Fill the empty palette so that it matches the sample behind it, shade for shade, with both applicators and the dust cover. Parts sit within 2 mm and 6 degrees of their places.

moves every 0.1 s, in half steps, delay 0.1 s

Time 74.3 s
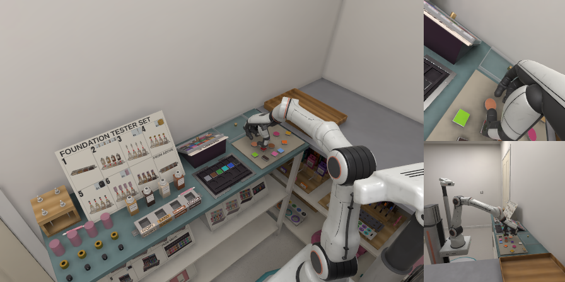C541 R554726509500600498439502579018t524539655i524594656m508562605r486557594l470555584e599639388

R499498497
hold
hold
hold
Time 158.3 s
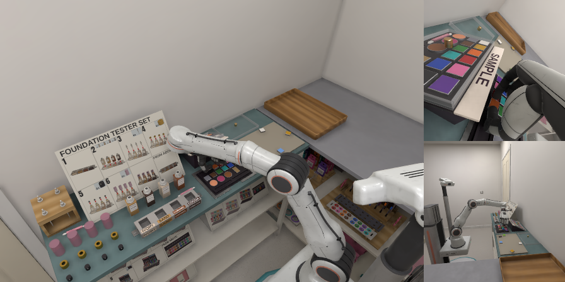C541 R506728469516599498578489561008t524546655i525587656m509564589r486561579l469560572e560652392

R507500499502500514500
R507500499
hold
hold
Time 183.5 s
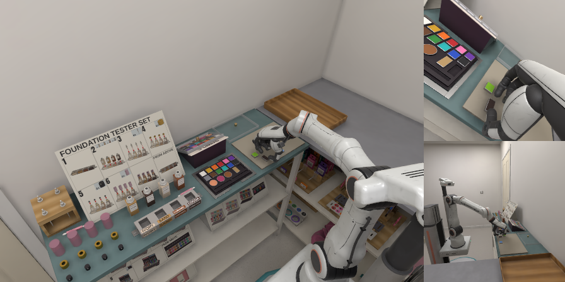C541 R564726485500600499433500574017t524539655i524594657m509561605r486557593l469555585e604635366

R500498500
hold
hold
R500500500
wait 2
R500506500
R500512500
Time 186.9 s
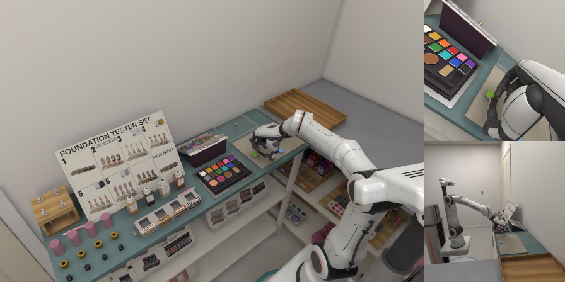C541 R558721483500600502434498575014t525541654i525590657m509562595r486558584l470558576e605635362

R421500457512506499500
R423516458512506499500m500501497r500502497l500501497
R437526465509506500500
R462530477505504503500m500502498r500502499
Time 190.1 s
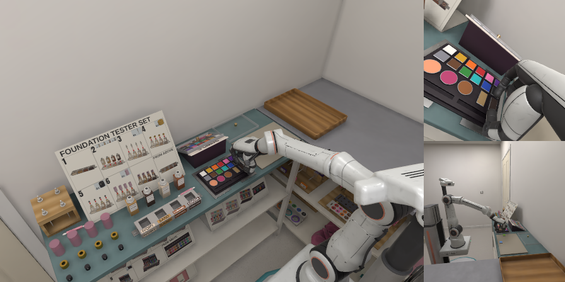C541 R536729471500600507441495581018t524538655i525593657m509562595r486558583l469556575e608635357

R501484498m500500507r500500504l501500503
R502468501m500501504r500500503l501500502
R502454501r500500503l500500502
R500446500m500500502r500500503l500500502
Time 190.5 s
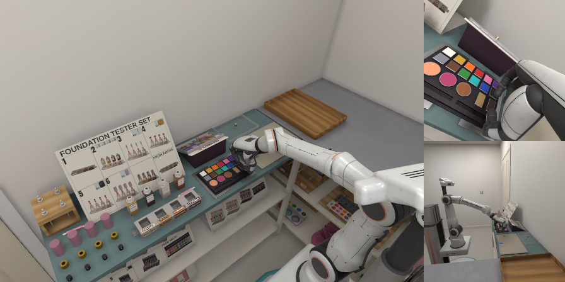C541 R536724471500600507441494581017t524539655i525594657m509562604r486557589l470556580e609636355

R501452498r500500503l500500502
R501466498498500499500r500500503l501500502
R502482501l501500503
hold
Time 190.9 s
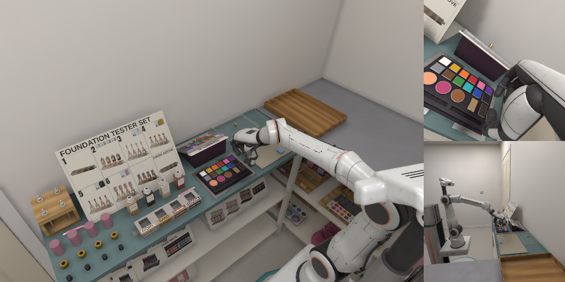C541 R536716470500600507441495581017t524539655i525594657m509562606r486557592l469556582e610636354

hold
hold
R493480492t499495500i499506500
R480462481t498489506i498511506
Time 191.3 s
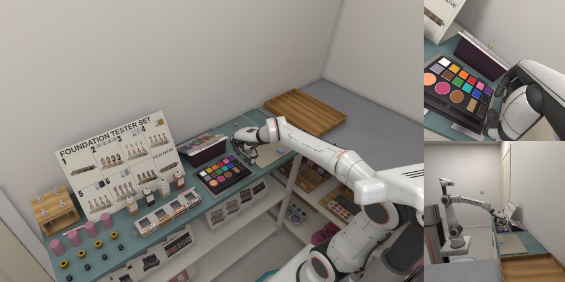C541 R536715470501600506441496581017t524539655i525594657m509561606r486557594l470556584e610636354

R462456464t495486514i497515516
R444466446497498501500t498485519i498517520
R433474436496498500500t501483515i499514513
R430486434496498500500t501483508i500515505
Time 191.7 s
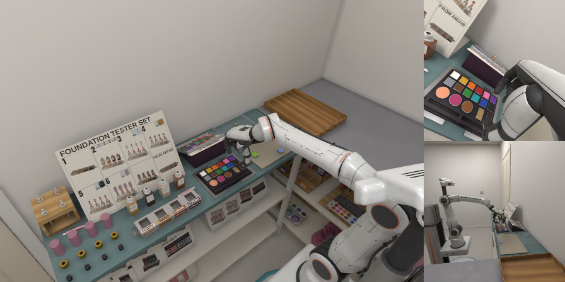C541 R525706459501600505441496581048t521519674i521616677m509562606r486557594l470556584e613636353

R430492434496498500500t500485502i500513501
R429496432495498502500t500491500
R429500432495498502500t500494500
R430504434495498502500t500497500
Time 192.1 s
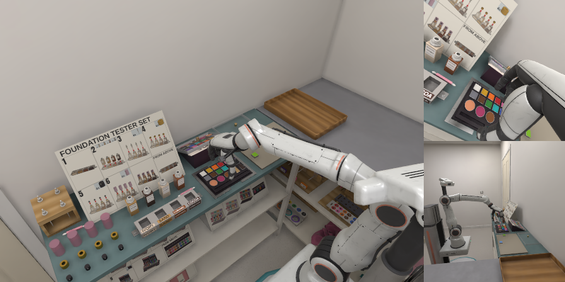C541 R511705446501600503440498580069t522505677i521629678m509562606r486557594l470556584e614636355

R430510434
R433518436495498502500
R436530440
R444540446495498502500
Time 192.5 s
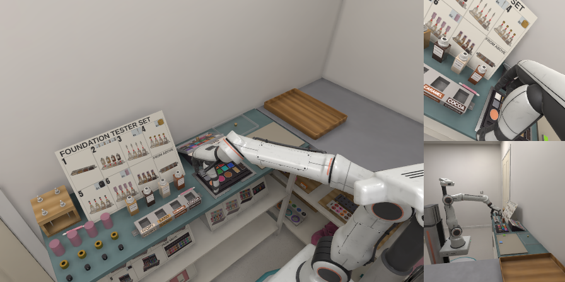C541 R494709430501600501440500580071t521503677i521629678m509562606r486557594l470556584e610635361

R464544465
R486540484
R497524496
hold
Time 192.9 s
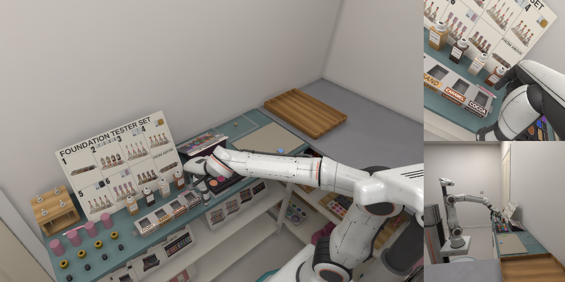C541 R489717425501600499439501580071t521503677i521629678m509562606r486557594l470556584e607635363

R502498501
hold
hold
R502504501
R503508499
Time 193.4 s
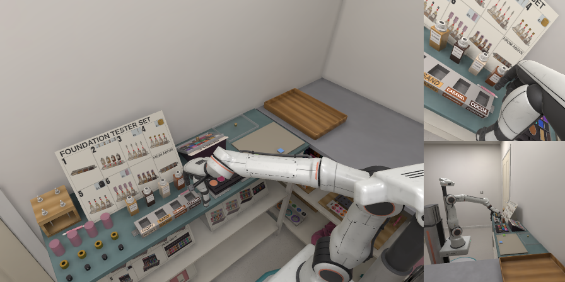C541 R489717425500600499439501580071t521503677i521629678m509562606r486557594l470556584e607635363

R503510499
R502510501
R502512501
R502510501
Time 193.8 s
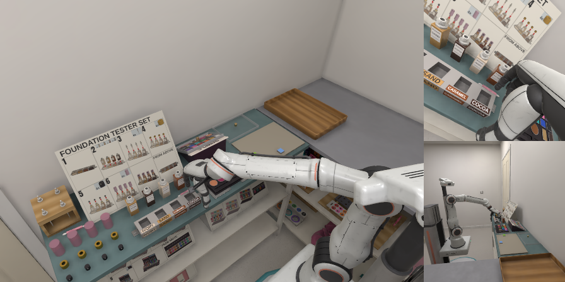C541 R489720425500600499439501580071t521503677i521629678m509562606r486557594l470556584e606635363

R502510501
R502510501
R503510499
R503510499
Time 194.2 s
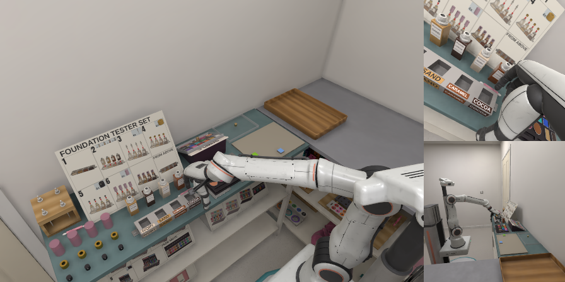C541 R489723425500600499439501579071t521503677i521629678m509562606r486557594l470556584e606635363

R503510499
R502508501
R502506501
R502506501
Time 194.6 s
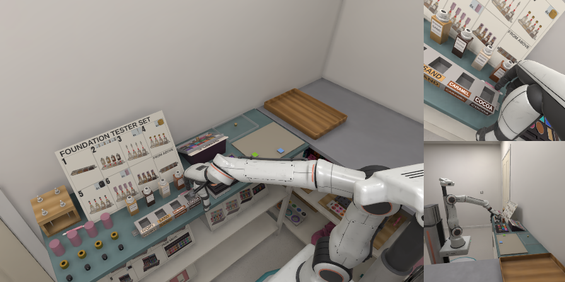C541 R489725425500600499439501580071t521503677i521629678m509562606r486557594l470556584e606635363

R502504501
R502504501
hold
R503504499
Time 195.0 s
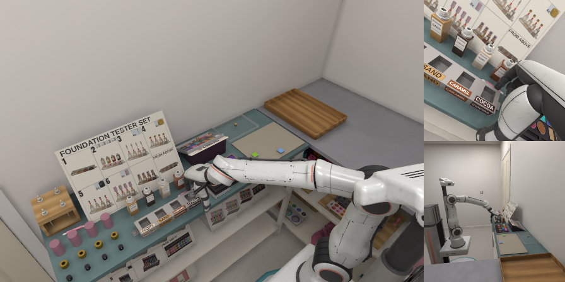C541 R489726425500600499439501579071t521503677i521629678m509562606r486557594l470556584e605635363

R503506499i500501500
R502498501
hold
hold
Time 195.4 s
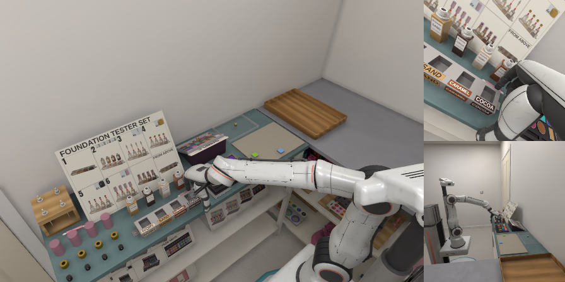C541 R489726425500600500439500579072t521503677i521630678m509562606r486557594l470556584e605635363

hold
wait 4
R503502499
R505502503
R510500507
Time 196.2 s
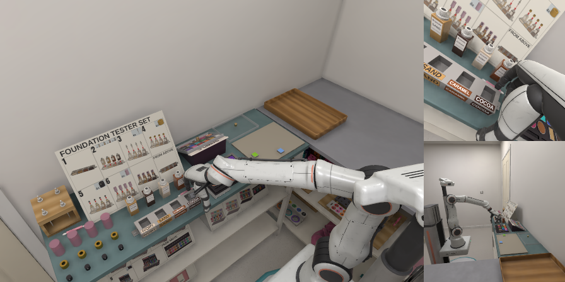C541 R489726425500600499439500579072t521503677i521630678m509562606r486557594l470556584e606635363

R513500515
R514500522i500499500
R514502522
R511500519
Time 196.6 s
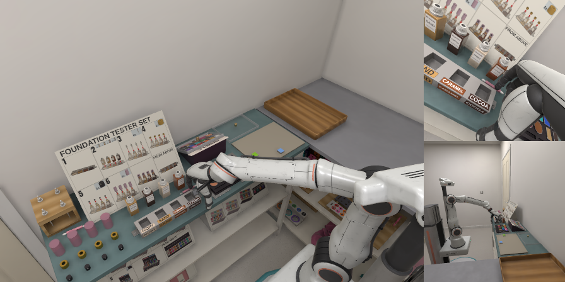C541 R492726429500600499439500579071t521503677i521629678m509562606r486557594l470556584e606635363

R506500510
hold
R502500501
hold
R502498501500500500500t500501500i500498500
R502478501t500507500i500492500
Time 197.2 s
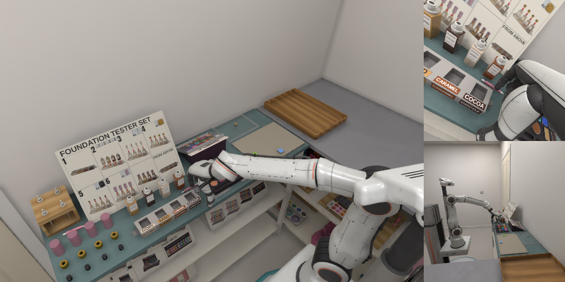C541 R492726431500600499439500579071t521503677i521629678m509562606r486557594l470556584e606635363

R502452501t500512500i500487500
R498454504t500512500i500487500
R496480507t500511500i500487493
R494500513t500509496i500488485
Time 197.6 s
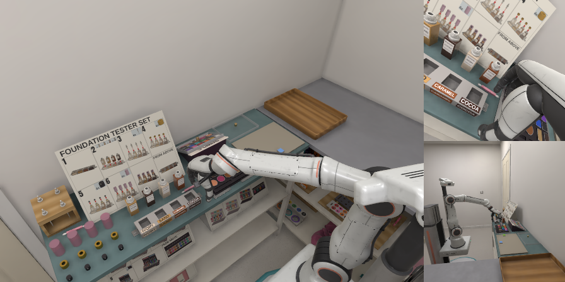C541 R492719431500600500439500579053t521515677i522615678m509562606r486557594l470556584e607635363

R494502513t500510489i502488480
R494500513t501510483i502490486
R494500513i502490493
R494500513t500504491i501490499
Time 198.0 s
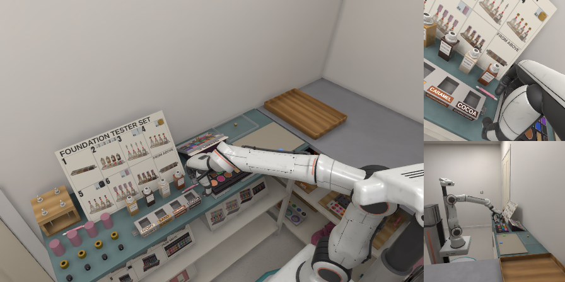C541 R491719433500600499439501579033t522527667i523600658m509562606r486557594l470556584e605635364

R493500510t501507494i501489500
R493500510t501511495i501490500
R494500513t502510497i501494499
R494500513t501507499i500496500
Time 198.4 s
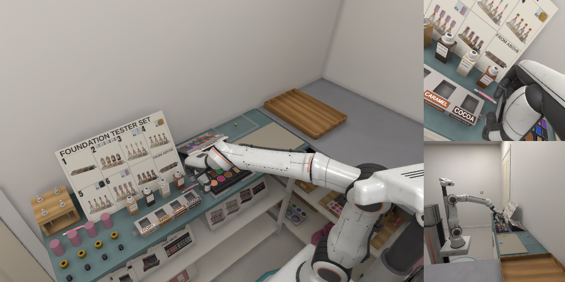C541 R489720436500600499439501579018t523535656i525588657m509561606r486557594l470556584e602635365

R494500513t501507500
R494500513i500499500
R494500513t500500499i500497498m500500499r500500499l500500499
R494500513t500501500i500500499m499500500r500499500l500499500
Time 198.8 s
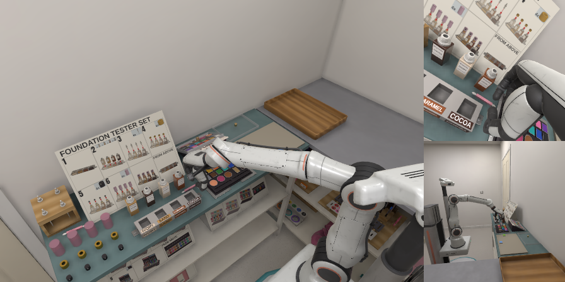C541 R487720439500600499439501579007t524545655i525584657m509561606r486557594l470556584e600635367

R495500511
R495500511t500503499i500498499m500500499r500500499l501500500
R495500511t500504500i500500501m500501500r500500501l500501500
R494500513t500502499i500499500r500501500
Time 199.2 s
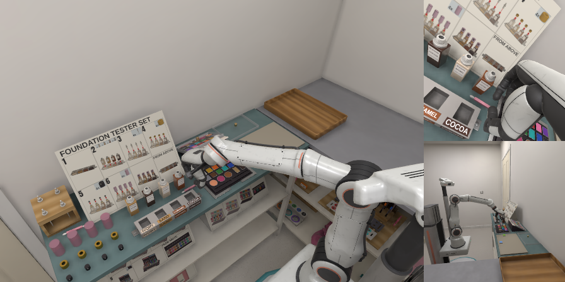C541 R485720441500600499439501579006t524546655i525584656m509561605r486557593l470555584e597635368

R494500513t500500501i500501501m500500501r500500501l500500501
R496508507t500501500i500501500
R499520502
R502526501t500502500
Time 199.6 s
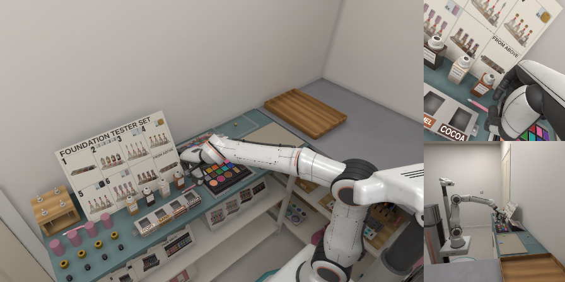C541 R483722444500600499439501579004t524548654i526584657m509562605r486557594l470555585e595636370

R502524501
R503516499
hold
hold
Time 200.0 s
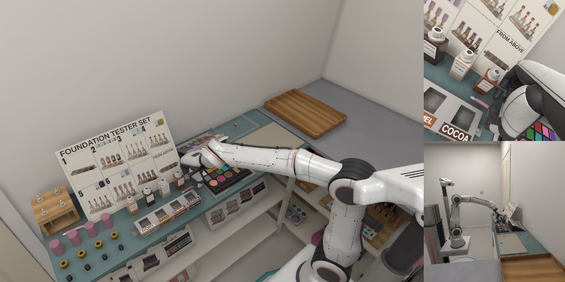C541 R483726444500600499439501579003t525549654i526584657m509562605r486557594l470555585e594636370

hold
hold
R502502501
R502506501
R503510499
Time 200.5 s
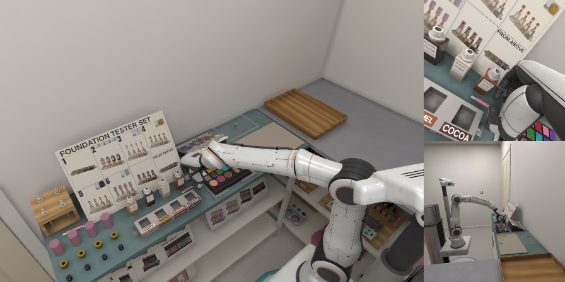C541 R483727444500600499439500579003t525549654i526584657m509562605r486557594l470555585e594636370

R503510499
R503510499
R503510499
R503510499
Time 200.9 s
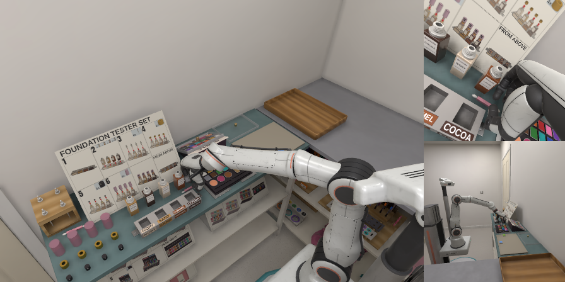C541 R484730443500600499439501579003t525549654i526584657m509562605r486557594l470555585e593636370

R502510501
R502510501
R503506499
hold
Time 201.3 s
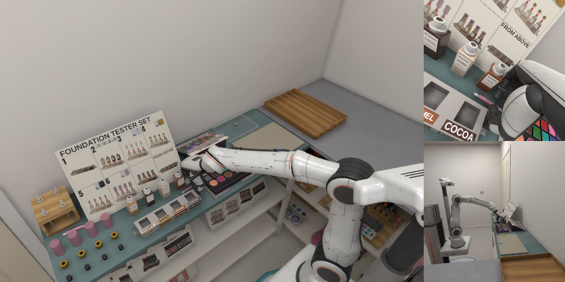C541 R484732444500600499439501579003t525549654i526584657m509562605r486557594l470555585e593636371

hold
Ri500499500
Rt500504500i500495500
hold
Rt500504500i501495500
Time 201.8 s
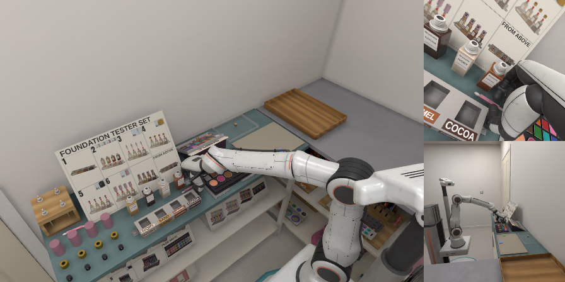C541 R484732443500600499439500579000t525552654i526581657m509561605r486557594l470555585e593636371

Rt500503500i501495500
Rt500503500i501495500
Rt500503500i500495500
Rt500501499i500498499l500500499
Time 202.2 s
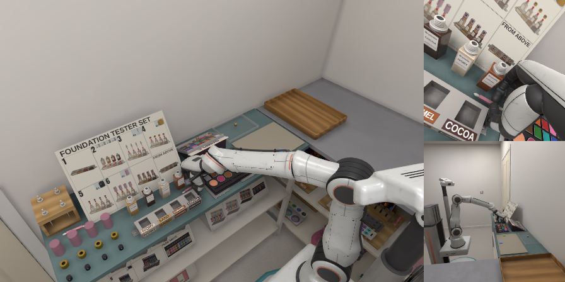C541 R484732443500600499439500579000t525554655i527577657m509561605r486557594l470555585e593636371

Rt500504497i500496497m500500497r500501497l500501497
Rt501507496i501493495m500499495r500500496l501500496
Rr500500496l501501496
R502484501t501508496m500500495r500500496l501501496
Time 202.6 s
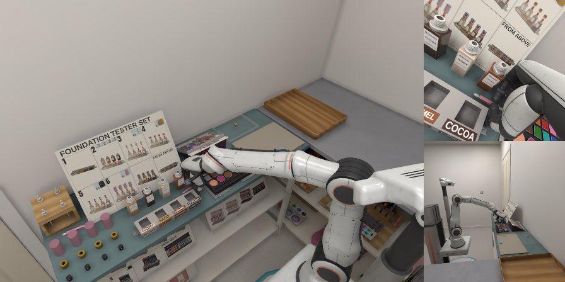C541 R484732443500600499439500579000t524554655i526577657m509561602r486557591l470556582e593636371

R502460501m500500495r500500496l501501496
R511438501502502501500r499500496
R527428500504502500500m500500496r499501496l500501497
R554442504508502502500m500500496r500501496l500501497
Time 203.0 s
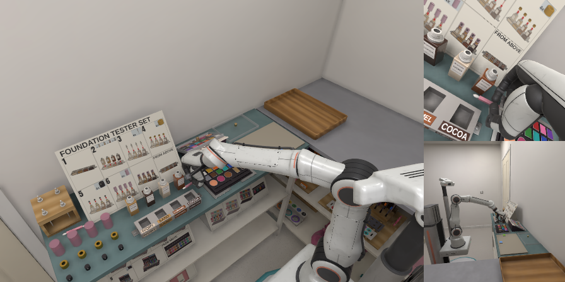C541 R486721444499600501440499580000t524554655i526577657m509561596r486557586l470557577e598635368

R581470506513504502500
R595492506514506503500m500501496r500501496l500501497
R597500507514506503500
R592510507514504503500
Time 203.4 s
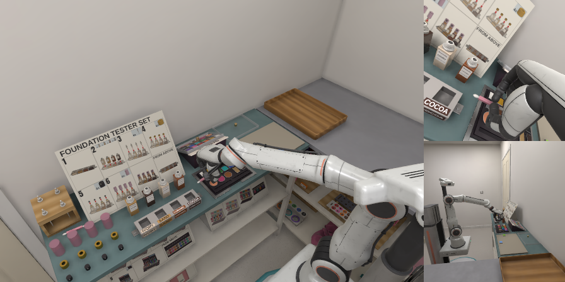C541 R505717446496599511443489581000t524554655i526577657m510562591r486558581l469559573e613636358

R584524506513504500500m500502498r499502499l500501499
R560536505509504500500
R528540502
R508532502r500502499
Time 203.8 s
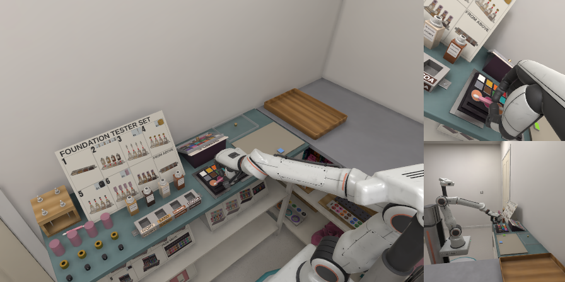C541 R517722447495598518445482582000t524554655i526577657m510564589r486560580l469560572e621638351

hold
hold
hold
hold
R503508499497500505500
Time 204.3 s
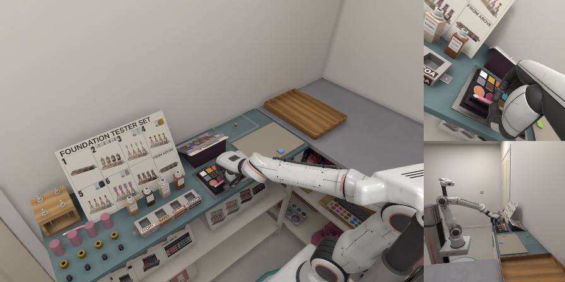C541 R517725448496598518445483582000t524554655i526577657m510564589r486561579l469560572e620637351

R504520500492498512500
R504518500492498512500
R502508501
hold
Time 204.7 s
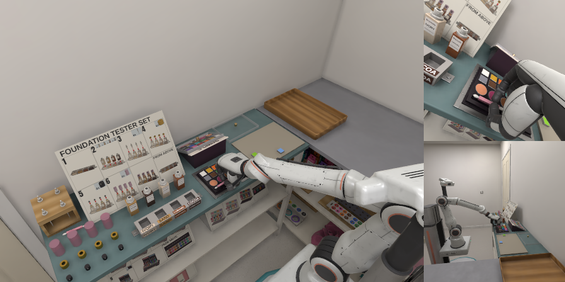C541 R517728447490599514445483582000t524554655i526577657m510564589r486561579l469560572e620637350

R502502501
R503502499
R504502497
R504500495
